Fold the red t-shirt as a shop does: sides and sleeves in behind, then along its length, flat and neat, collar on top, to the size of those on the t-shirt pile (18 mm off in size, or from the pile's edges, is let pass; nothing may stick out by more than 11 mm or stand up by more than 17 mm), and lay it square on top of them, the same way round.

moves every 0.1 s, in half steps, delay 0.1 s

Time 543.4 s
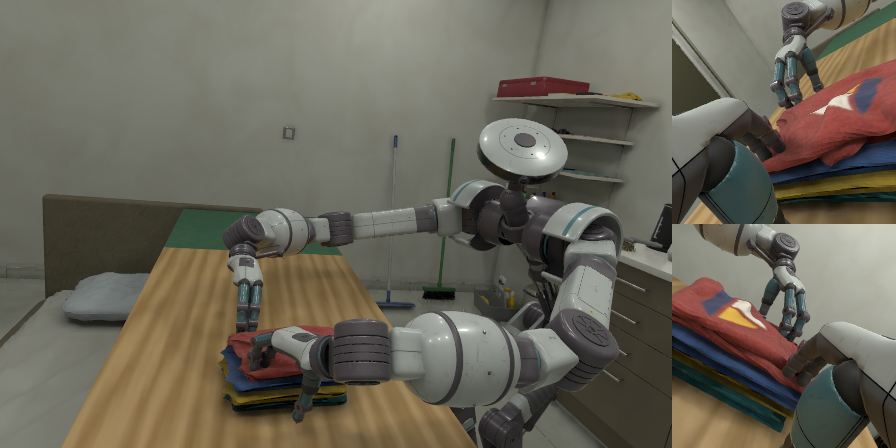C513 R464626496507593463518463409099t522498653i530618654m506618654e510597634 L489625439473593526567537436100t521502654i530382654m506381654e620595447

R499508498
hold
R500506500 L500504500500500500500
Rm501501501 Lm500501501
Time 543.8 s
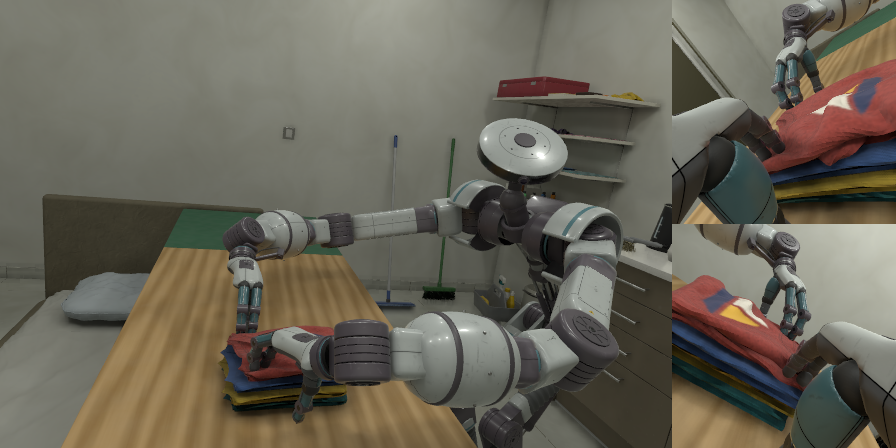C513 R464627496507593463518462409100t522498653i530618654m505618654e510598634 L489625439473593526567537436100t521502654i530381654m505381654e620595447

hold
hold
L497502499i500502501m501501500
hold
L499504498
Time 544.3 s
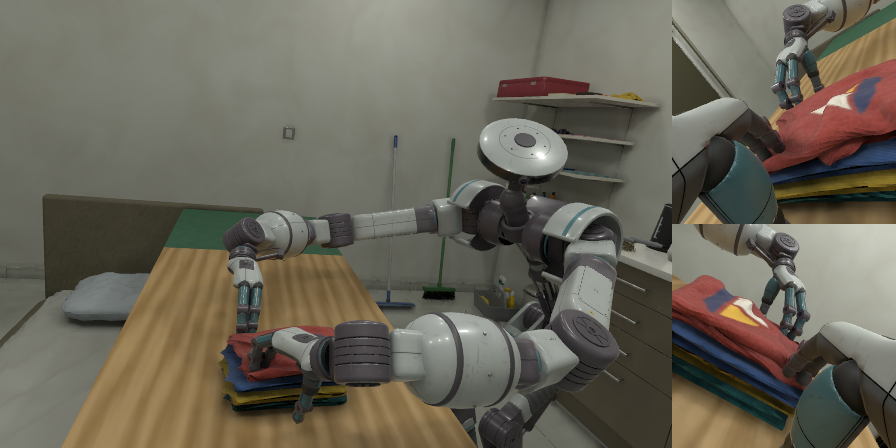C513 R464627496507592463518462409100t522498653i530619654m506619655e510598634 L489625439473593526567538436100t521502654i530382655m506382655e620596447

L500506500
L500508500
Rm500499500 Li501501500
Ri500499501 L499508498
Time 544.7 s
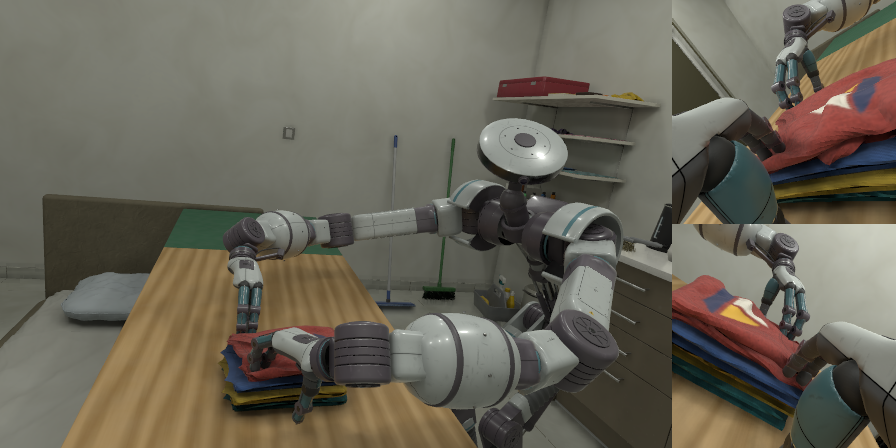C513 R464627496507592463518462409100t522498653i530619654m506619655e510598634 L489626439473593526567538436100t521502654i530382655m506382655e620596447

R499504498 L499510498m500500499
Li500502500
L498510501
Li500503500m499501500
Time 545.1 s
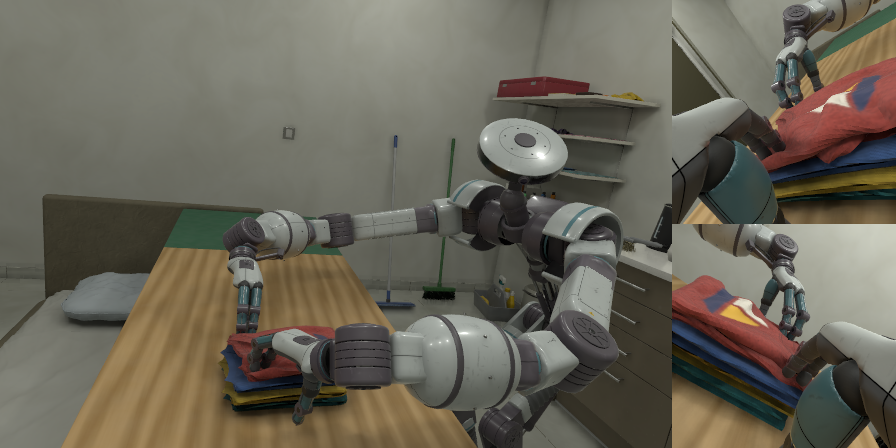C513 R464627496507592463518462409100t522498653i530618655m506618654e510598634 L489626439473592527566538436101t521502654i530381654m506381654e620596447

Lm499502500
L499508498m499502501
Li500503501
Ri500499499 Li500504501m500502501
R500504500
hold
R498504501m500499500
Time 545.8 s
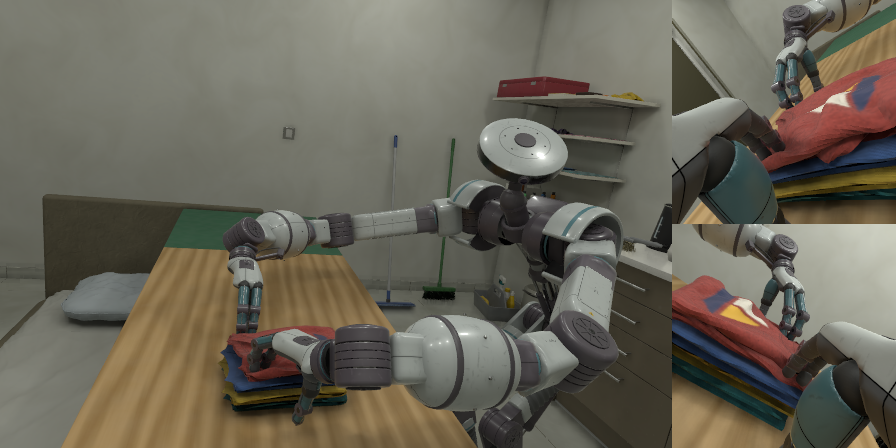C513 R464627496507592463518462409100t522498653i530618654m506618654e510598634 L489626439472592527566539436101t521502654i530381654m506381654e620597447

R498502501
R498502504 Li500504501
Li500505501
R498504504
R498502504i500500501
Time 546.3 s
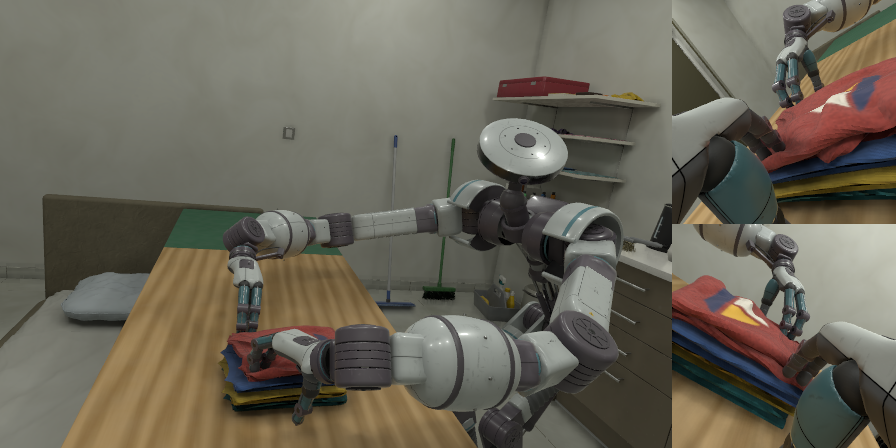C513 R464627496507593463518462409100t522498653i530618654m506619654e510598634 L489626439472592527566539436100t521502654i530381655m506381655e620597447

R498502504 Lm500502500
R498502504
hold
R498502504 Lm500502500
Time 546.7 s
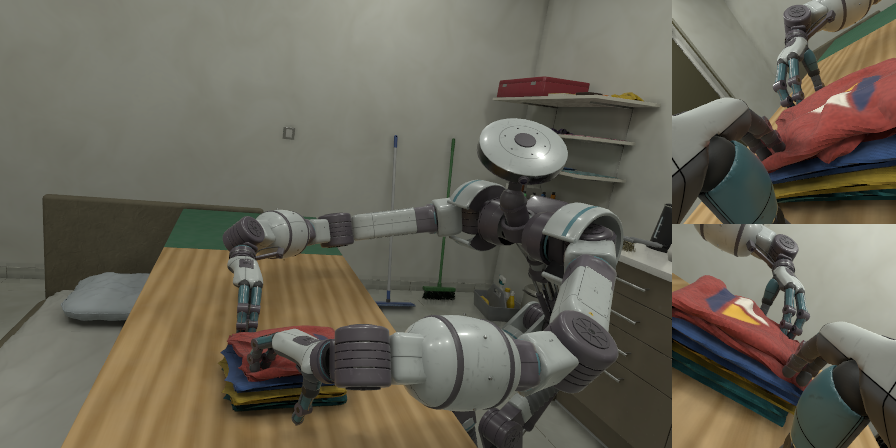C513 R464627497507593463518462409100t522498653i530619655m506618654e510598635 L489626439472592527566539436100t521502654i530381655m506382654e620597447

R498502504
R498502504 Li499505500
R498502504
R498502504
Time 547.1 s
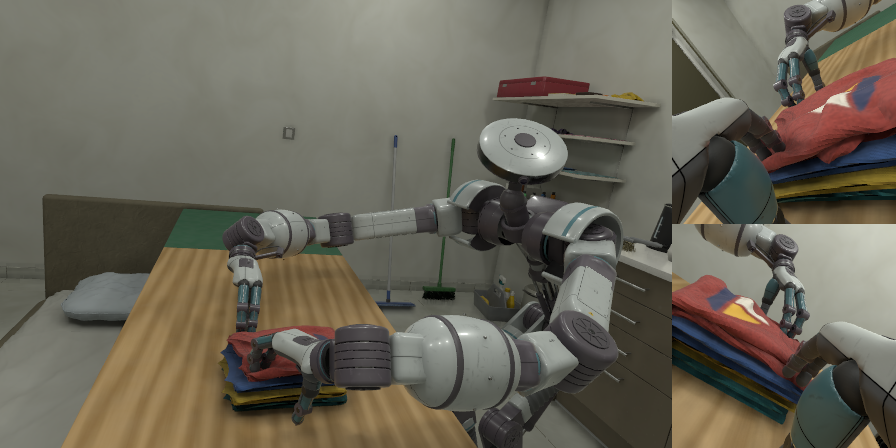C513 R463627498507593463518462409100t522498653i530619655m506618654e510598636 L489626439472592527566539436100t521502654i530382655m506382654e620597447

Ri500498500m500501500
Ri500500499 Li500504501
hold
Ri500501500
Rm500499500
Lm500502501
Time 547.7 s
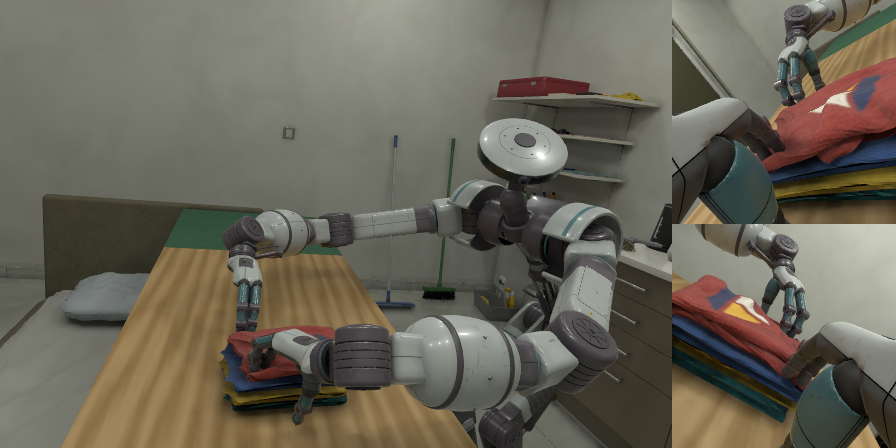C513 R463627499507593463518463409100t522498653i530618655m506619654e510598636 L489626439472592527566539436100t521502654i530382654m506382654e620597447

hold
R497504499
hold
Li500504501
hold
hold
hold
Li501504501m499502500
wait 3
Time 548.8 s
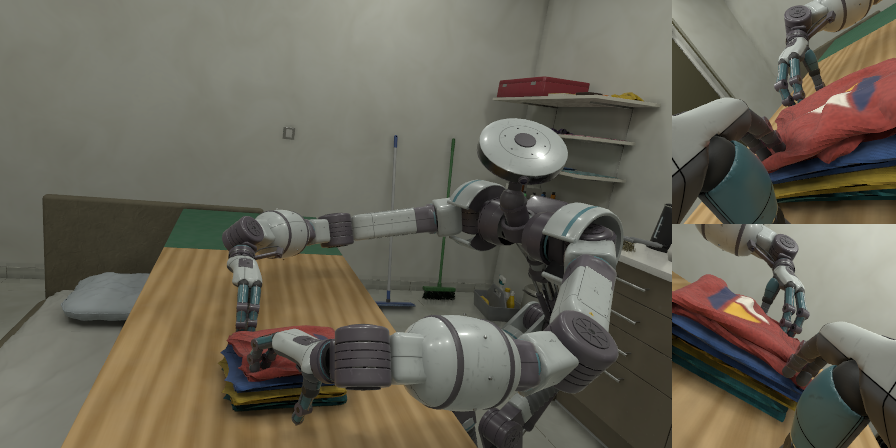C513 R463627499507593463518462409100t522498653i530618655m506618654e510598636 L489626439472592527566539436100t521502654i530382655m506382655e620597447

Lm500502500
hold
Rt500504500i500499500m500498500 Li500502500
R499490498t500507500i500495500m500495500e498490501 L500500500t500496500i500504500m500505500
R499478498t500507500i500492500m500492500e497480502 L500490500t500493500i500507500m500508500
R500468500t499507500i500490500m500490500 L500480500t500490500i500510500m500511500
R501466502500502500500t499506500i500495500m500495500 L500472500t500499500i500502500m500501500
R504466502498504501500t500502500i500501500m499500500 L500468500500498500500t500488500i500508500m500504499
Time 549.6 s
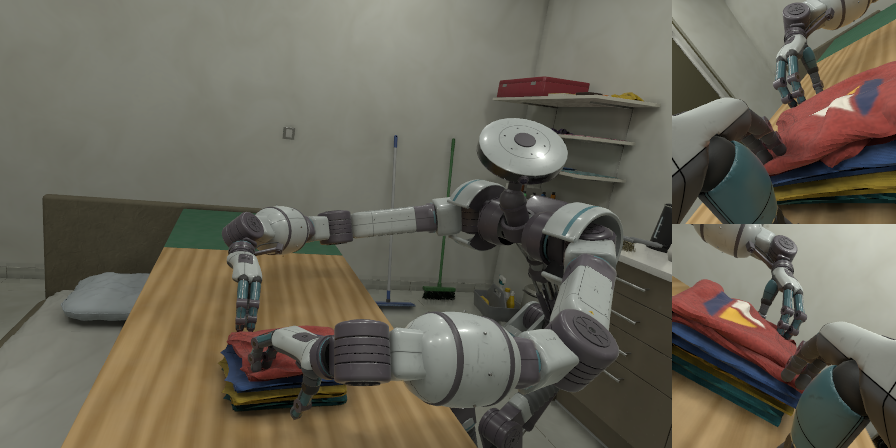C513 R463624499507593463518463409084t522506653i530610655m506610654e510595636 L489624439473593527567538436086t522495654i530388655m506389655e620595447

R505464504498508501500t500508500i500496500m500498500 L502468499501496502500t500500499i500502500m500503500e512484489
R507464508497510502500t500501500i500499500m500499500 L506468499499494503500t500498500i500504500m500504500
R510460510497510502500t500504500i500498500m500498500 L510464501499494503500t500492500i500507500m500504500
R515462510497510502500t500498500m500498500e498480538 L513464502500494504500t500499500i500501500m500501500
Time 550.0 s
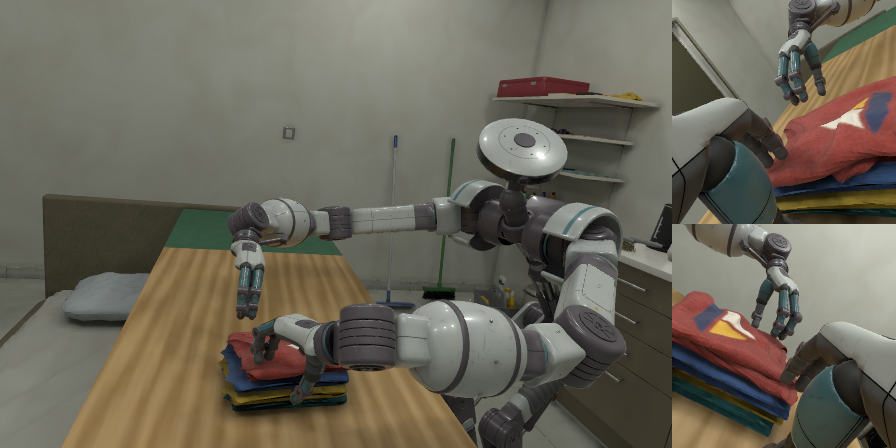C513 R463617500504592462514462409074t521512653i530606655m506608654e509593640 L490618439472592526568538437078t522491653i530393655m506393654e623592445

R516462512497512502500e498476540 L516466500502494503500
R520468511497512502500m500499500e499478542 L520468498502494503500
R522472510497514502500 L522468499502492503500
R524476505495516503500 L522470502502492503500
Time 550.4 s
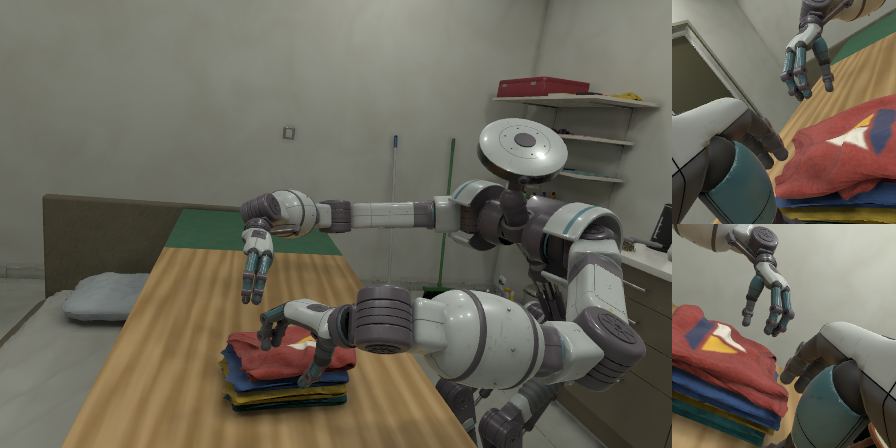C513 R467609502500591460507460409075t521511653i530607655m506606654e508588648 L493611439468592525570540441075t521489653i530394655m506394654e629591442

R526480501495516503500 L523474501501490506500
R530482499495518503500 L524478502501488506500
R535484496495518503500 L528482505501486506500
R543484494495520503500 L531482510502486508500
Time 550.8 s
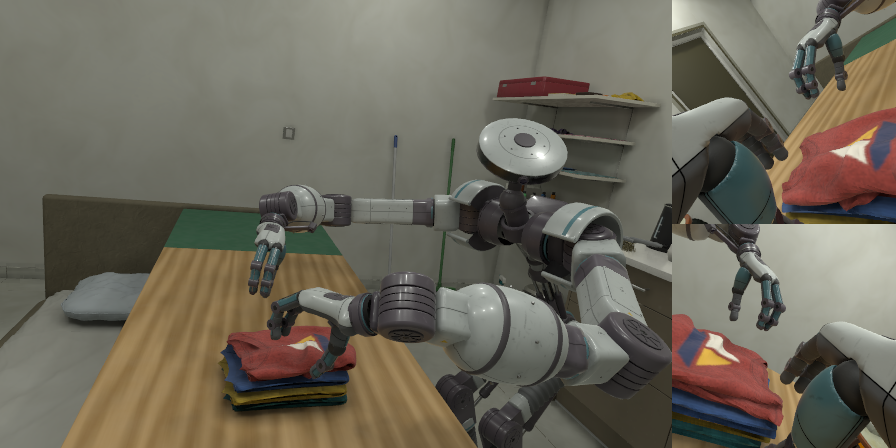C513 R471604502493590457496457410075t521510653i530607655m506606654e508584656 L497605439463590522573543446075t521490653i530394655m506394654e638592438

R547484494493520504500 L533484513502486508500
R551486492493520504500e501482518 L534482515502486508500e566498483
R552488491495520503500 L536484519502484508500e571494483
R554488490495520503500 L536486523502484508500e570494486
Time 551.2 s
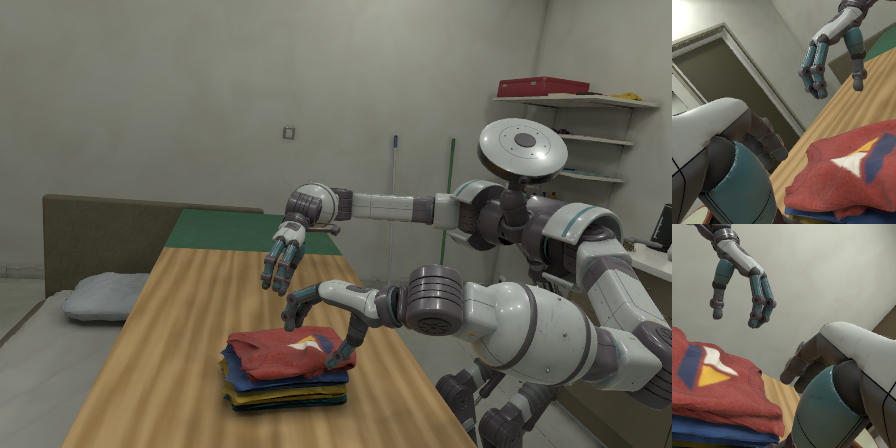C513 R480601501484588455485453413075t521510653i530607655m506606654e509580661 L503601441457588519576547454075t521490653i530394655m506394654e651592434

R556492489495520503500 L537490525504486507500e569496488
R555490487493522504500 L535490526504486507500
R553494488493522504500 L535492526502484508500
R551494489494522506500 L533494525502484508500
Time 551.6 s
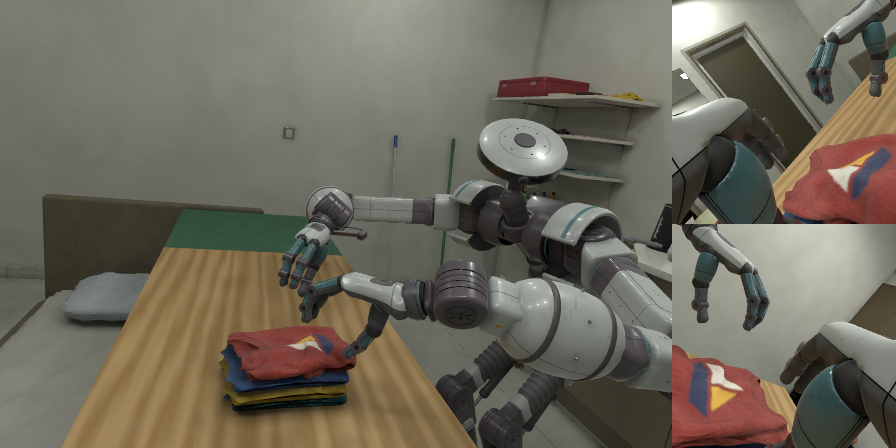C513 R491599499475586455473449418075t521510653i530607655m506606654e509584659 L510598446450585515578552464075t521490653i530394655m506394654e665591431

R550496490496522505500e500526468 L533498525502486508500
R549498488496522505500e500522463 L530502524502486508500
R544500489496522505500 L528504525502486508500
R541506488496522505500 L527510528502486508500
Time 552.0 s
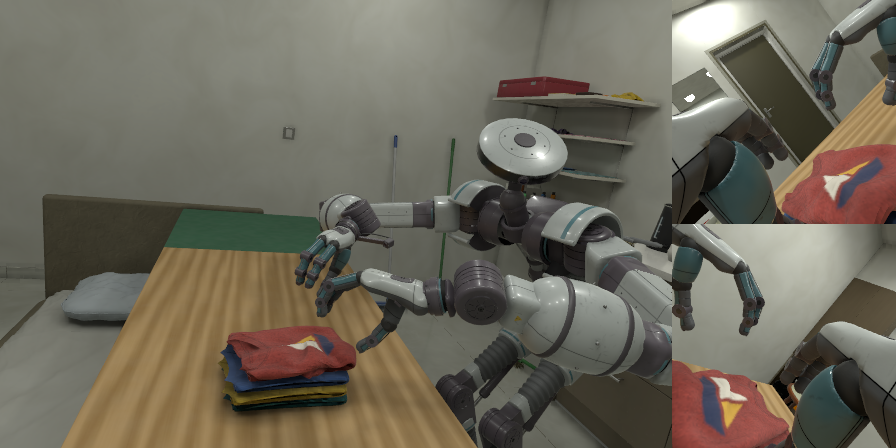C513 R501598497466583456463445426075t521510653i530607655m506606654e509590653 L516597451444582510578556473075t521490653i530394655m506394654e677588431

R540512489493522504500 L526512529501486506500
R540516489493522504500 L526518529501488506500
R537520488496522505500 L524518530501488506500
R534522487496522505500e505524444 L523522528501488506500
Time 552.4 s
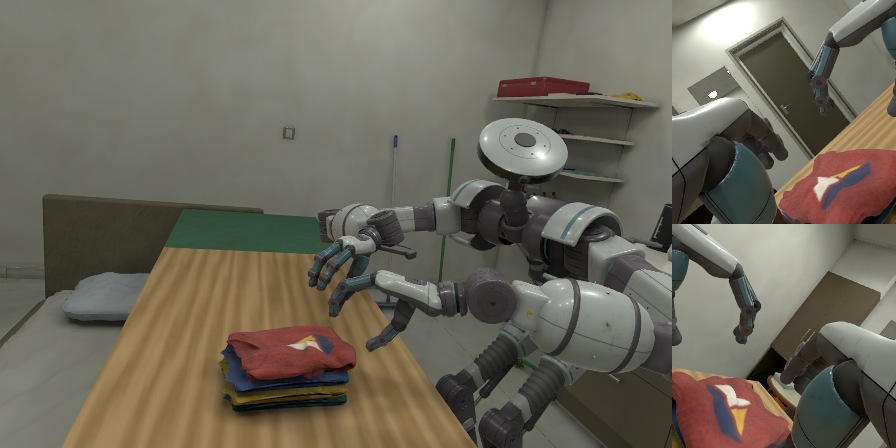C513 R509599495457580457453440435075t521510653i530607655m506606654e510597644 L522599456439579505578560481075t521490653i530394655m506394654e686587431

R534526487496522505500 L519522526501488506500
R531526489496520505500 L515524522503488505500
R526526490498518504500 L511522519503490505500
R520526491498518504500 L510522517500490504500
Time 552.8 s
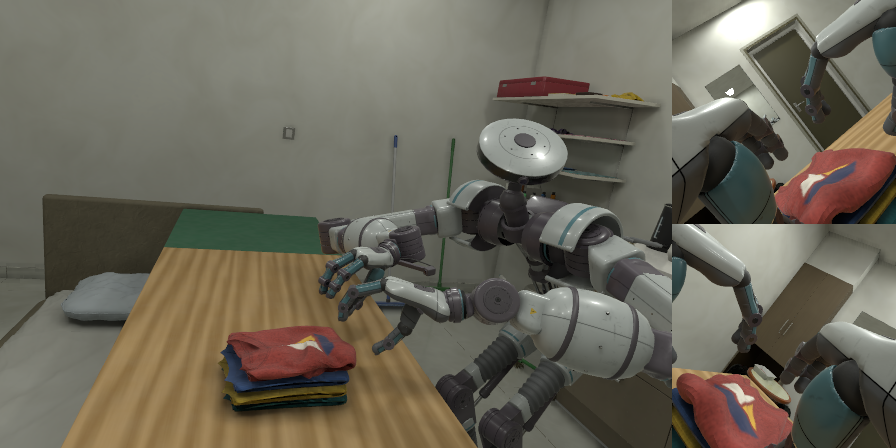C513 R515603493449577461446436445075t521510653i530607655m506606654e511603633 L526604462436577500576564489075t521490653i530394655m506394654e691592432

R516526491498518504500 L508522514500492504500e508526507
R512526493498514504500 L506524510500494504500e506522506
R510528494498510501500 L504526507502496503500
R509532495500508500500e508516482 L504528507501496502500
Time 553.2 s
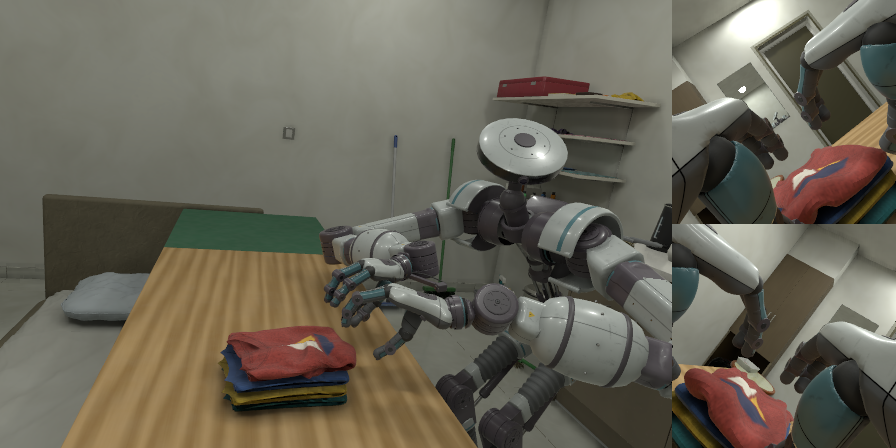C513 R519608492443574466442434453075t521510653i530607655m506606654e514608625 L527608464433575497575566494075t521490653i530394655m506394654e692597433

R506532494500506500500e506512487 L501528506
R504528495499504503500e507512492 L501526506498496501500
R503528498498504501500e508516493 L500524504
R502518499 L501514502
